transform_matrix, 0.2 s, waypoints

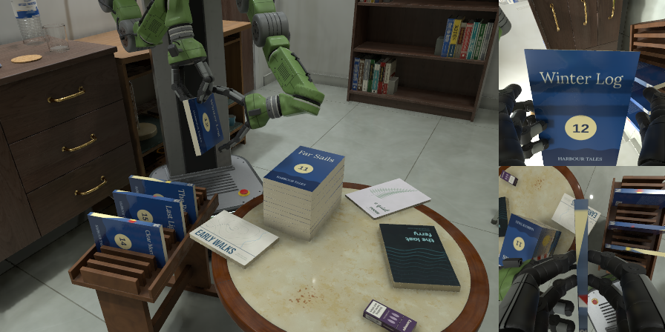R 473 -81 791, 33 8 -94, -43 -88 -22, 7, tips 18 -11 146, 18 12 146, -18 12 146, -18 -11 146. L 452 -30 718, -43 -87 -23, 33 8 -94, 126, tips 19 83 141, 18 -83 141, -18 -83 141, -18 82 141. Base. Camera 1478 -254 1150, -83 26 -49, 31 95 -4
right matrix: 0.843 -0.427 0.328 0.473 -0.475 -0.876 0.080 -0.081 0.253 -0.224 -0.941 0.791; gripper: 0.007; thumb: 0.018 -0.011 0.146; index: 0.018 0.012 0.146; middle: -0.018 0.012 0.146; ring: -0.018 -0.011 0.146
left matrix: -0.839 0.334 -0.430 0.452 0.480 0.080 -0.874 -0.030 -0.257 -0.939 -0.227 0.718; gripper: 0.126; thumb: 0.019 0.083 0.141; index: 0.018 -0.083 0.141; middle: -0.018 -0.083 0.141; ring: -0.018 0.082 0.141
base: 0.000 0.000 0.000

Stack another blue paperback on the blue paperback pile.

right matrix: 0.845 -0.420 0.330 0.473 -0.471 -0.878 0.088 -0.081 0.253 -0.230 -0.940 0.792; gripper: 0.000; thumb: 0.018 0.012 0.133; index: 0.018 -0.021 0.126; middle: -0.018 -0.022 0.125; ring: -0.018 0.020 0.126
left matrix: -0.840 0.334 -0.428 0.447 0.477 0.079 -0.875 -0.041 -0.259 -0.939 -0.226 0.715; thumb: 0.019 0.081 0.142; index: 0.018 -0.081 0.143; middle: -0.018 -0.080 0.143; ring: -0.018 0.080 0.143
